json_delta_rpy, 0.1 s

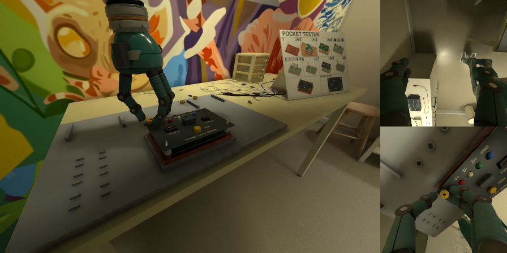R 444 -107 78, -2 -3 -100, -71 -70 4, 23, tips 0 -20 145, 12 20 146, -12 19 147. L 338 506 386, 0 0 -100, 0 -100 0, 126, tips 0 75 145, 12 -74 147, -12 -74 147. Base. Head -31 31. Camera 175 -47 207, 73 -44 -51, -52 -86 0

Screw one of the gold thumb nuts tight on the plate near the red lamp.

{"right": {"rotation": {"roll": 0.0, "pitch": 0.0, "yaw": 13.0}}}
